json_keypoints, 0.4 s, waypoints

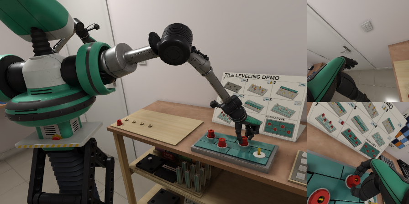R 146 -735 912, 0 0 -100, 69 -73 0, 35, tips 15 22 124, 23 71 125, 6 72 125, -10 41 66, -22 39 59. L 547 60 1295, 0 0 -100, -100 0 0, 96, tips 15 12 123, 21 -106 124, 4 -106 125, -13 -107 122, -28 -104 102. Base. Camera -705 -555 1412, 92 21 -33, 18 -97 -13
{"right": {"points": [146.3, -734.6, 1031.7, 127.3, -715.3, 911.6, 164.9, -754.9, 911.8], "thumb": [14.9, 21.8, 124.0], "index": [23.4, 71.4, 125.1], "middle": [6.3, 71.5, 125.0], "ring": [-9.9, 40.6, 66.0], "little": [-21.6, 39.0, 59.3]}, "left": {"points": [547.5, 60.5, 1414.8, 489.5, 60.5, 1294.8, 605.5, 60.4, 1294.8], "thumb": [15.1, 12.0, 123.1], "index": [21.1, -105.7, 124.2], "middle": [4.0, -106.2, 125.3], "ring": [-12.5, -106.9, 121.5], "little": [-28.1, -104.4, 102.2]}, "base": [0.0, 0.0, 0.000]}

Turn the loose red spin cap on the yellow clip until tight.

{"right": {"points": [147.1, -735.1, 1030.7, 123.7, -722.0, 910.6, 172.0, -747.5, 910.8], "thumb": [15.1, 21.4, 124.0], "index": [23.4, 71.3, 125.1], "middle": [6.3, 71.7, 125.0], "ring": [-10.0, 40.6, 66.1], "little": [-21.4, 39.0, 59.3]}, "left": {"points": [548.2, 60.5, 1414.7, 490.1, 60.5, 1294.8, 606.1, 60.4, 1294.7]}, "base": [0.2, 0.1, 0.000]}
